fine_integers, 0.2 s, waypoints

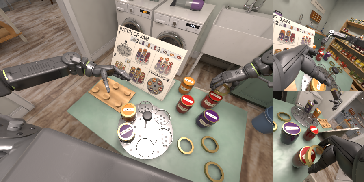R 561 -269 143, 0 0 -100, -17 99 0, 68, tips 12 -4 105, 18 76 106, 3 76 105, -11 72 102, -23 74 92. L 379 179 232, -49 -80 -34, -85 52 -1, 81, tips 13 11 103, 18 -85 105, 3 -89 106, -11 -90 103, -23 -85 87. Base. Camera 122 22 600, 54 17 -82, 30 -95 0
56129,-26864,14253,-2665,31282,-68,6768,1164,-440,10468,1755,7555,10610,326,7622,10517,-1053,7233,10226,-2336,7418,9159,37872,17936,23191,9674,-17329,6822,8060,1282,1096,10306,1780,-8535,10544,282,-8893,10553,-1057,-8958,10267,-2278,-8516,8718,0,0,0

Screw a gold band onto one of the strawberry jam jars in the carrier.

55624,-26971,13836,-2807,31337,680,5238,1026,1226,10662,1785,6939,10564,361,6891,10458,-991,6755,10220,-2333,7456,9143,37881,17958,23185,9668,-17328,6829,8060,1262,1081,10353,1799,-8891,10399,285,-8909,10551,-1054,-8973,10263,-2338,-8768,8530,-2,14,1
